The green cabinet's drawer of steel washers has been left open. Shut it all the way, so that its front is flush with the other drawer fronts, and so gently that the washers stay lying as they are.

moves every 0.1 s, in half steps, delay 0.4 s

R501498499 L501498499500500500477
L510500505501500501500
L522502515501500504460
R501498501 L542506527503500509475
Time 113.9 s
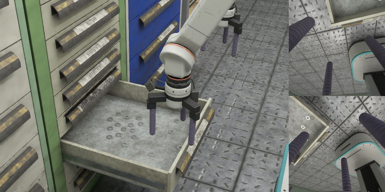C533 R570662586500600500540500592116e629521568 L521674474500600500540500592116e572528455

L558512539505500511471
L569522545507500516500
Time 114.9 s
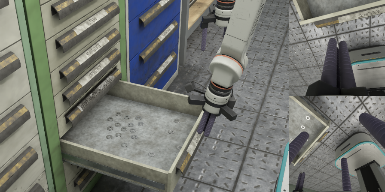C533 R570662586500600500540500592116e629521568 L546689491481598508540500592008e579529474

L505582514509500516500e447600508
L500564508507500513500e452584493
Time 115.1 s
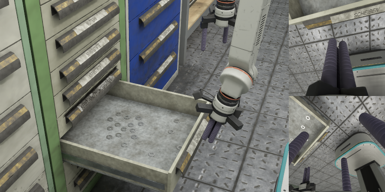C533 R570662586500600500540500592116e629521568 L550698494475596510540501592008e578537483

L497542503503500509500e468558489
L499522501501500504500
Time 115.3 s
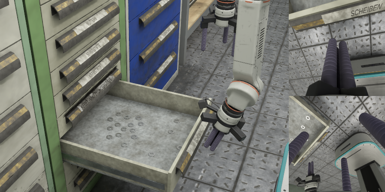C533 R570662586500600500540500592116e629521568 L552708497469594513540500592008e574547489

hold
hold
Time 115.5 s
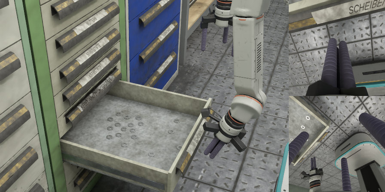C533 R570662586500600500540500592116e629521568 L552717498464592516540500592008e569558491

hold
L500498500
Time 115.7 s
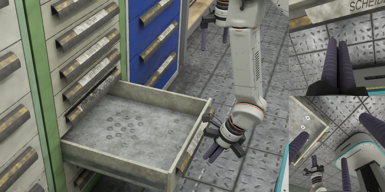C533 R570663586500600500540500592116e629521568 L552721498462591517540500592008e565565490

hold
hold
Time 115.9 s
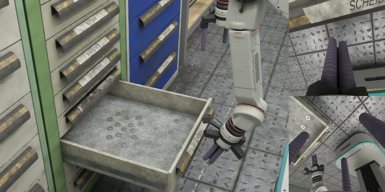C533 R570662586500600500540500592116e629521568 L552722499461591517540500592008e565566490

L500496500
hold
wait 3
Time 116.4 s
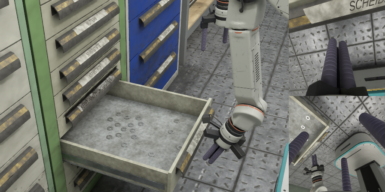C533 R570662586500600500540500592116e629521568 L552722499461591517540500592008e565566490

hold
L490498504
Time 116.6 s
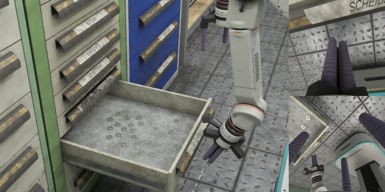C533 R570662586500600500540500592116e629521568 L551721499461591517540500592008e565566490

L477498511
L468498513
L468496513
L468496513503500503500
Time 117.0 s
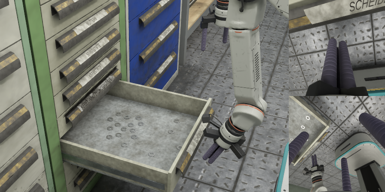C533 R570662586500600500540500592116e629521568 L551721499461591517540500592008e565566490

L467498515503500506500
L451498521503498509500
